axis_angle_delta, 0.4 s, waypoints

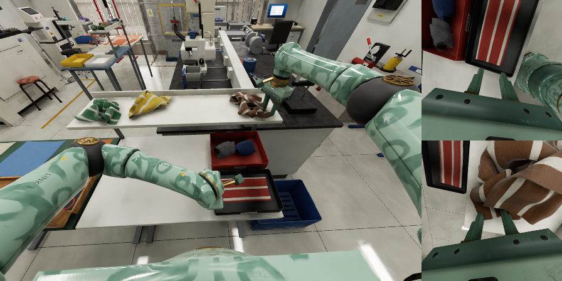R 618 -287 314, 0 2 -100, 90 43 1, 38. L 327 -46 160, 33 -23 -92, -94 -3 -33, 35. Base. Head -3 48. Camera 112 -4 688, 67 -3 -74, -5 -100 0

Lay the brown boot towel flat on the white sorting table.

right position: 0.0 0.0 -0.1; rotation: -0.16 0.67 0.73 0.1
left position: 0.0 0.0 0.0
base: 0.0 0.0 0.0
head: -0.1 0.1
